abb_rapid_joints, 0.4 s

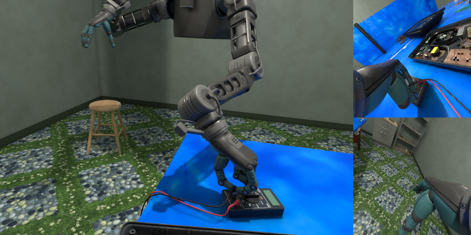R joints 61 42 -59 125 42 -98 67, 490 -116 323, 0 0 -100, 100 0 0, 96, tips 15 -12 123, 21 106 124, 4 106 125, -13 107 122. L joints 23 31 0 61 -15 -89 95, 493 641 44, -2 12 -99, 29 -95 -11, 0, tips 19 -36 106, 19 -54 107, 6 -45 62, -10 -43 55. Torso joints 362. Base. Camera 870 864 380, -60 -71 -36, -77 63 4
T_ROB_R: MoveAbsJ [60.9,41.8,-59.3,125.4,41.7,-97.8,66.5], vmax, fine, tool0;
T_ROB_R: g_MoveTo 96.0;
T_ROB_R: Set_thumb [14.9,-12.0,123.1];
T_ROB_R: Set_index [21.1,105.6,124.2];
T_ROB_R: Set_middle [3.9,106.3,125.3];
T_ROB_R: Set_ring [-12.5,106.7,121.6];
T_ROB_L: MoveAbsJ [22.9,30.7,-0.3,60.5,-15.4,-88.8,94.5], vmax, fine, tool0;
T_ROB_L: g_MoveTo 0.0;
T_ROB_L: Set_thumb [19.1,-35.8,105.5];
T_ROB_L: Set_index [19.2,-54.0,107.3];
T_ROB_L: Set_middle [6.3,-45.5,62.3];
T_ROB_L: Set_ring [-10.0,-43.5,55.4];
Set_torso [362.1];
Set_base [0.0,0.0,0.0];

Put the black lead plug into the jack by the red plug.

T_ROB_L: MoveAbsJ [24.6,30.5,-1.7,57.5,-16.6,-89.2,93.9], vmax, fine, tool0;
T_ROB_L: Set_thumb [21.2,-45.1,101.3];
T_ROB_L: Set_index [20.2,-46.0,102.3];
T_ROB_L: Set_middle [6.3,-45.5,62.2];
Set_base [-0.2,0.1,0.0];
